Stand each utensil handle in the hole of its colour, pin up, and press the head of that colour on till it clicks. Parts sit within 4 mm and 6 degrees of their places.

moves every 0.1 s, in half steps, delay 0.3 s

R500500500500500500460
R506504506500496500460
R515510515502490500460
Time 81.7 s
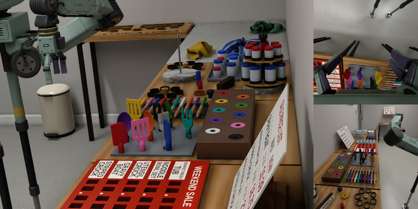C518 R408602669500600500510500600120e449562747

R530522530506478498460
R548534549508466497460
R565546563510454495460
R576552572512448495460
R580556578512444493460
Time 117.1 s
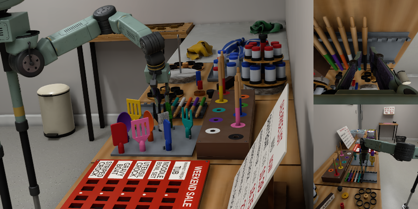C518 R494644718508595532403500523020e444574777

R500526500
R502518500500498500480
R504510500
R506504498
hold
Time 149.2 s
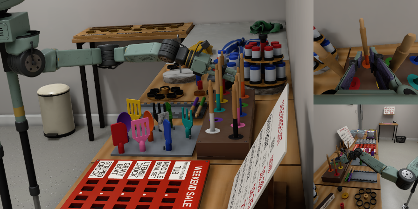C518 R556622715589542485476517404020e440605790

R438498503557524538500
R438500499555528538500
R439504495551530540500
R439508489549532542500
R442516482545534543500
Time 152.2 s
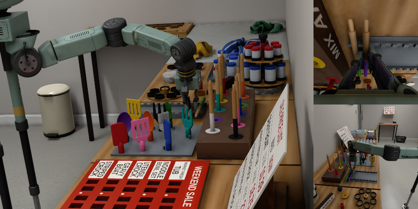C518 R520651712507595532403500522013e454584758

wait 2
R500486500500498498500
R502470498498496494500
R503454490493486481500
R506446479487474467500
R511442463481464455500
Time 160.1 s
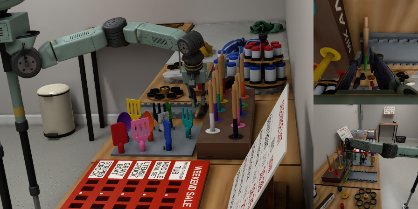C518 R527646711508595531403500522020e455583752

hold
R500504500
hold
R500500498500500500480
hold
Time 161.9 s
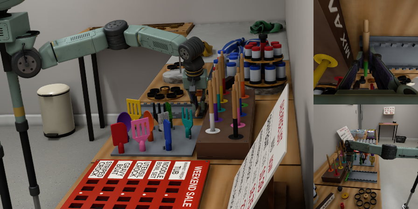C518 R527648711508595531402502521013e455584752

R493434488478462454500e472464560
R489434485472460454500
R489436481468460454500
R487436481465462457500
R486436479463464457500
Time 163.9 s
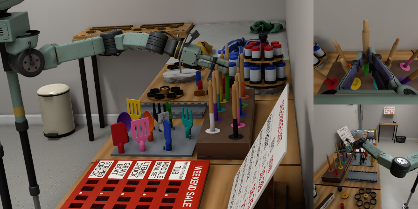C518 R554609691592534481480501402013e448599778

hold
hold
R500502500
hold
hold
R500506500
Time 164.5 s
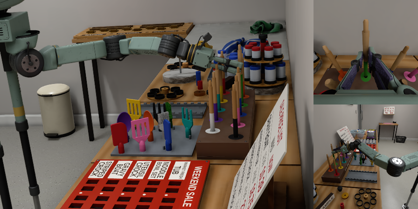C518 R560611689592533480479500402013e450601774

R500510500
R500516498
R500520498
R500528500
R500534500e500512500
R500540500
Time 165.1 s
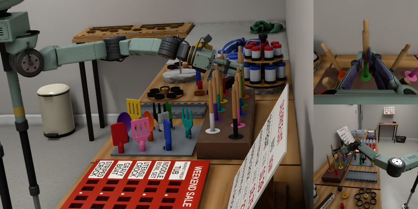C518 R560613689592533480479500402013e450603774

R500538500
R500534502
R500522502
R500510500
hold
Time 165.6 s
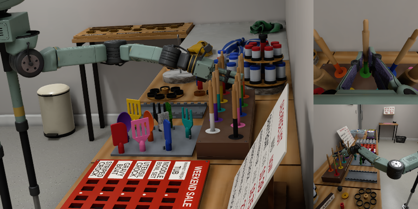C518 R560622689592533480479500402013e450608774

hold
R500500500500500502510
R500500500500500502507
hold
hold
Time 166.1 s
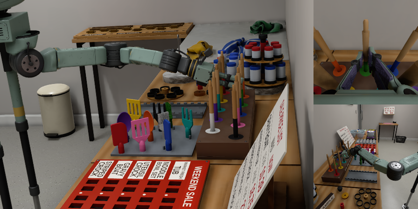C518 R560624689592534481479500402013e450608774

R494500502
R480498504
R455494509505500508500
R425490514513504519500e481452542
R399488514523508532500
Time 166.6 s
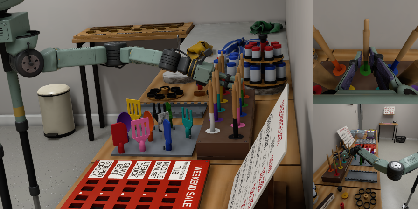C518 R559624690592534481479500402020e449608775

R380488509529512542500
R373488496532514546500
R372490480530516548500
R374492457530518550500
R383492441528520550500
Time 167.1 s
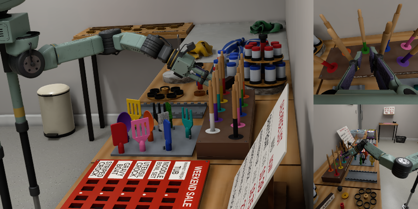C518 R534621693579560483471512405020e445592783

R394494426526522550500
R401494411524524552500
R408494401522524552500
R414498396518524551500
R418502398516526549500
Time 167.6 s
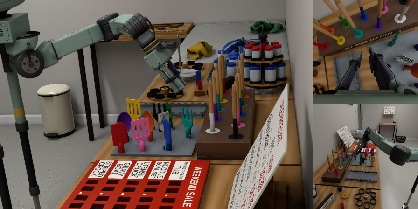C518 R505619678545589491448517417020e449578769

R427510411511524543500
R440514428509518535500
R464520455506512524500
R484518479503506514500
hold
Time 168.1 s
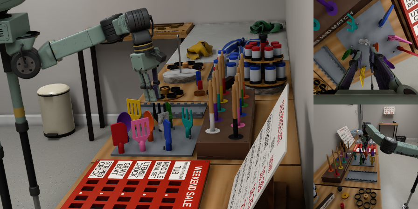C518 R485621655506600499428503431020e455578741

R498502500
hold
R500500500
Re502500502
R500502500e502496504
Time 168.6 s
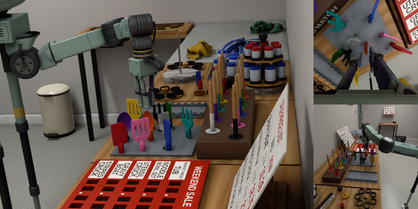C518 R483623652500600500426500433020e455580737

Re502492504
R500502500e502490504
R502498500e502490502
hold
hold
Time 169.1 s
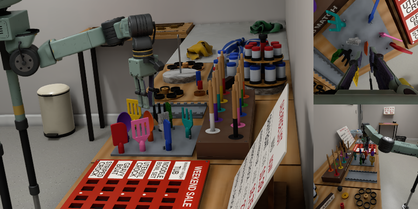C518 R482623652500600500426500433020e456578737

hold
hold
R498500500
R498500500
R496500502 B501499500
R494500502 B503498500
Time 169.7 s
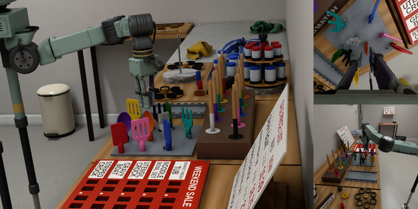C518 R483623652500600500426500433020e456578737

R492500505 B504498500
R492500505 B505498500
R491500509 B506497500
R489500509 B507496500
R485502509 B507495500
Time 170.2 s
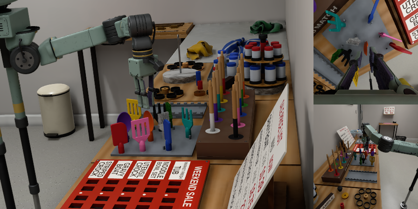C518 R482623652500600500426500433020e457577738

R483500509 B508495500
R481498511 B509495500
R483500513 B511495500
R481500515 B511494500
R477500516 B512493500
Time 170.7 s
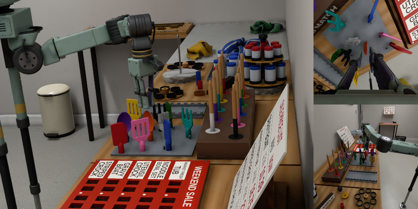C518 R482623652500600500426500433020e461577739

R475500516 B512493500
R475500516 B513493500
R475500518 B513493500
R473500518 B514492500
R471500518 B515492500
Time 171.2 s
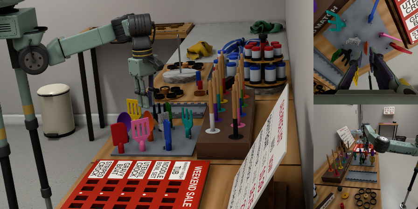C518 R482623653500600500426500433020e466577740

R471500518 B515491500
R471500518 B515491499
R469500520 B516491499
R469500520 B516491500
R471502520 B516491500
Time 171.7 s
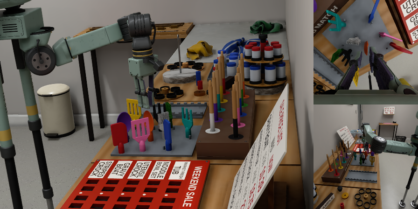C518 R482623652500600500426500433020e472577741

R471500518 B516491500
R469500518 B516492500
R471500520 B515492500
R469498520 B515491500
R471498518 B515491500
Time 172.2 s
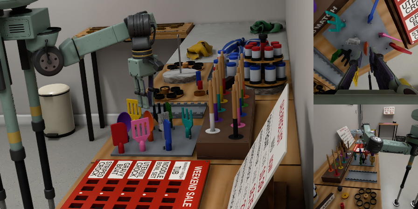C518 R482623652500600500426500433020e478576742

R471500518 B516491500
R473502520 B515492500
R473500520 B515492500
R473500516e497510516 B514493500
R475500516e497508514 B513493500
